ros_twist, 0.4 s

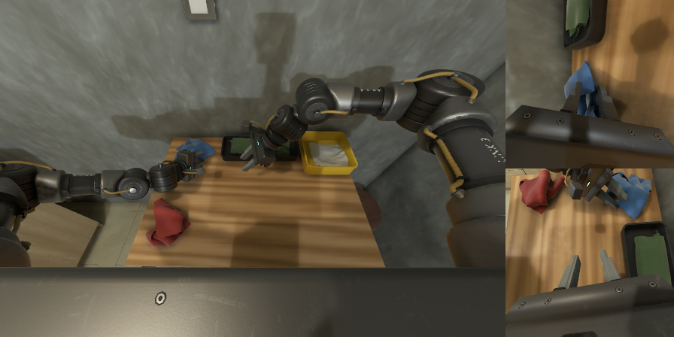R 475 26 133, 1 58 -82, 99 13 10, 36. L 575 222 31, 80 -28 -53, -50 16 -85, 30. Base. Head 0 55. Camera 122 0 603, 57 0 -82, 0 -100 0

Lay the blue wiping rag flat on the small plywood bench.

right_twist: {linear: {x: 0.000, y: 0.000, z: 0.000}, angular: {x: 0.00, y: 0.00, z: 0.00}}
right_gripper: {position: 0.036}
left_twist: {linear: {x: 0.022, y: -0.007, z: 0.001}, angular: {x: 0.00, y: 0.00, z: 0.00}}
left_gripper: {position: 0.030}
cmd_vel: {linear: {x: 0.000, y: 0.000}, angular: {z: 0.000}}
head: {pan: 0.00, tilt: 0.00}
